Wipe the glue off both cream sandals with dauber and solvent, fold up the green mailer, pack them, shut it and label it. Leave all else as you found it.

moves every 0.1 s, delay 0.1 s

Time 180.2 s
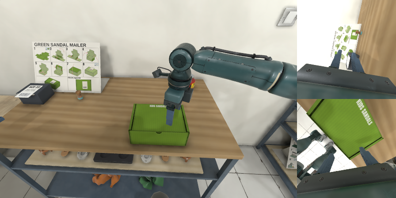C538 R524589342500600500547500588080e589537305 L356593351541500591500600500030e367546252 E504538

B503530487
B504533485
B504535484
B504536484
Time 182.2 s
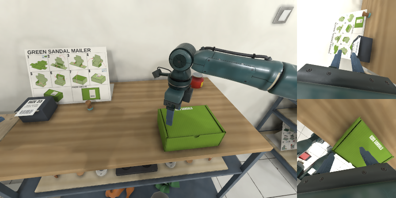C538 R524589342500600500547500588080e589537305 L356593351541500591500600500030e367546252 E504538

R511499508501508501460 L502517505
R523498516503515502460 L504531511
R528498521504518502460 L507530517
R528497520504518503460 L508518520500499501500
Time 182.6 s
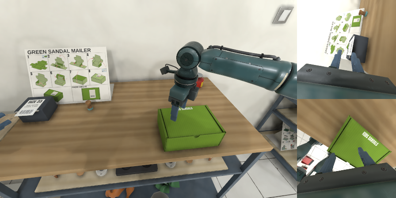C538 R531589348498600503562499579061e594537302 L358602355542500591500600500030e369555257 E504538

R528497520503519503460 L509508522
R528497520503519502466 L509502520500499500470
R527497520504518502500 L505500513
R527497520504518502500
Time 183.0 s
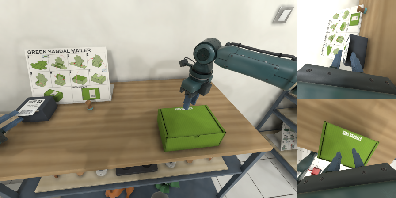C538 R543587356496599509581498559025e599538299 L361605363540500591500600500019e371559262 E504538

R528498519504518502500
R528498520504518502500e508498495
R528497520503518503500e507497495
R528497520503518503500e506498495
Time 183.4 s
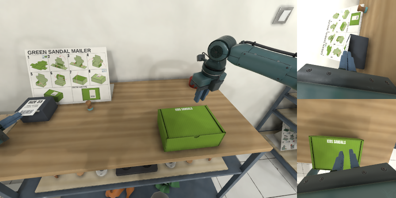C538 R555587365496599515594499534018e603538297 L361605363540500592500600500000e372559262 E504538

R527498519504518502500
R526496518504517501500
R517498512502511501500
hold
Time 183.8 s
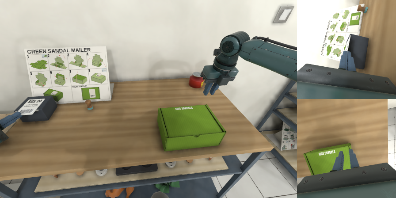C538 R566585372498598520599500512018e604537296 L361604363540500592500600500000e371558261 E504538

hold
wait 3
L500500499
hold
hold
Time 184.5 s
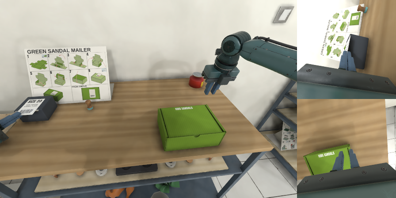C538 R566585372498598520599500512018e604537296 L361604363540500592500600500000e371558261 E504538

L500491499
L500480499
L502465499
L507456499
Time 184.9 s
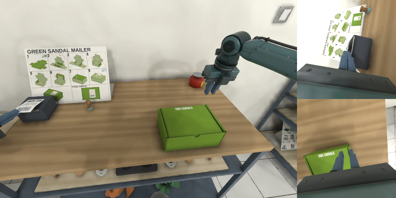C538 R566585372498598520599500512018e604537296 L362593363540500592500600500000e369553258 E504538

L522462501
L538475502
R500500500 L548484503
L551488502499500499500
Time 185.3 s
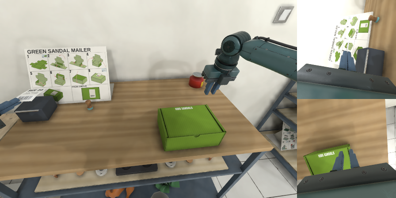C538 R566585372498598520599500512018e604537296 L376583363540500592500600500000e367543250 E504538

L552490502
L552491502
L552492502499501500500
L552492502
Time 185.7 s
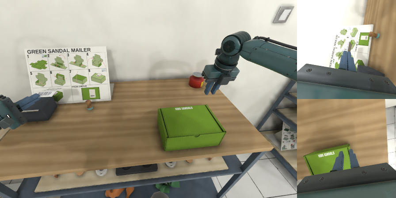C538 R566585372498598520599500512018e604537296 L401579364540502591500600498000e367541249 E504538

L552491502
L553491503500500500500
L553491503499500500500
L552491502
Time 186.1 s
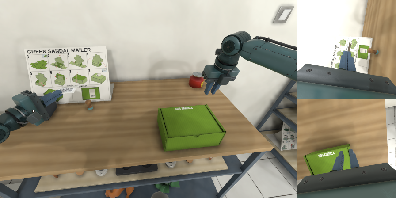C538 R566585372498598520599500512018e604537296 L421575365541502591501600497000e367544253 E504538

L552491502e504512521
L551492503
L551491503499500500500
L552493502
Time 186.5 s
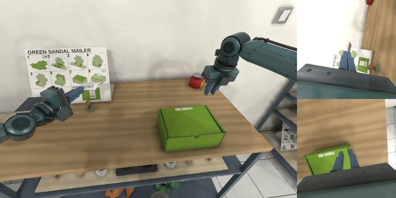C538 R566586372498598520599500512018e604537296 L443572365541503591501600497000e370551263 E504538

L552492502499499501500e515510538
L552492502e519504543
L552493500499500500500e522496545
L552496497e527492546
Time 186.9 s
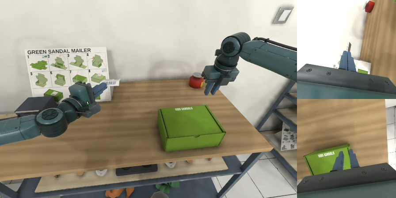C538 R566585372498598520599500512018e604537296 L466568366540504591501600495000e378553280 E504538

L552499495e532489547
L552501492e537487546
L551504490499500500500e543486544
L551506487e549484542
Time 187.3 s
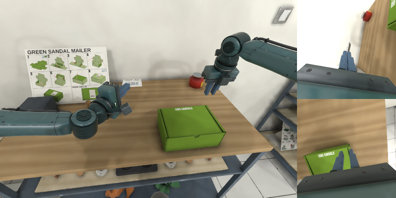C538 R566585372498598521599500512018e604537296 L488569362541505591501600494000e394548300 E504538

L549510485e548495535
L548512483
L548514481499500500500
L548513480
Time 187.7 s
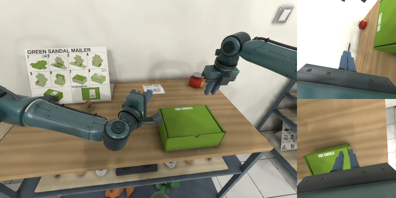C538 R566585372498598520599500512018e604537296 L509574355540506591501600494000e415549313 E504538

L548514480499500500500
L547514481
L547514481
L547514480
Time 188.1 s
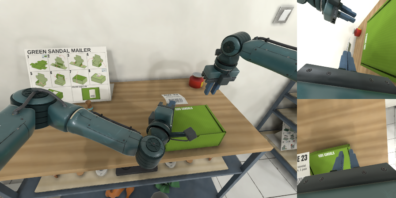C538 R566585372498598520599500512018e604537296 L529579347540506591501600493000e437558317 E504538

L547514480499500500500
L544513482e544522491
L527508489
L509503496
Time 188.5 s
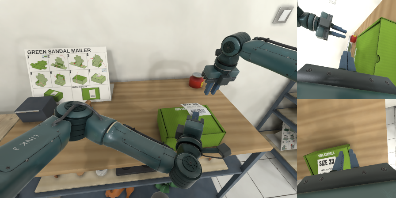C538 R565585372498598520599500512018e604537296 L546585339540507591501600492000e455566314 E504538

hold
hold
L500500500
hold
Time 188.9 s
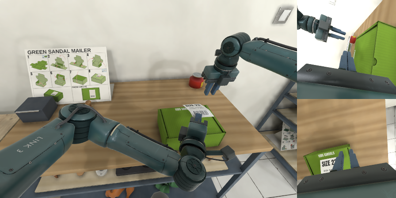C538 R566585372498598520599500512018e604537296 L546585339540507591501600492000e455566314 E504538

R490503495 L499505500
R473510485 L498514500
R460516478 L498519500
R457517476 L499516499
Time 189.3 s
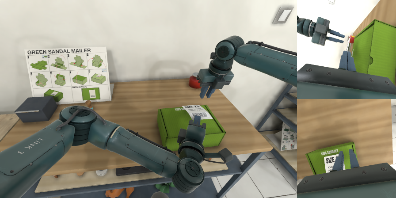C538 R553590365498598521599500512018e604539296 L546591339540507591501600492000e455569314 E504538

R465521480 L500514499
R480528486 L500513500
R492530492 L500511500
R498523497
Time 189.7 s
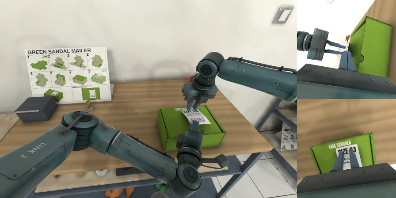C538 R545601360498598521599500512018e602544297 L546596339540507591501600492000e455571312 E504538

R500513500
R500506500
Re499498501
hold
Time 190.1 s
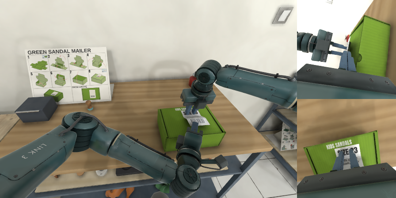C538 R545602360497598521599500512018e602545298 L546596340540507591501600491000e455572312 E504538

hold
hold
L500499499500500500515
hold
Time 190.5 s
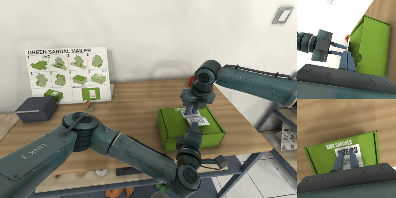C538 R545602360497598521599500512018e602544298 L546596339540508591501600491004e455572312 E504538

hold
L500500501
hold
hold
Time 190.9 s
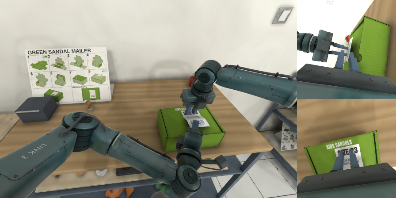C538 R545602360497598521599500512018e602544298 L546595339540507591501600491015e455572312 E504538

L497500495
L493499484
L484499480497499500500
L478498481492501499500
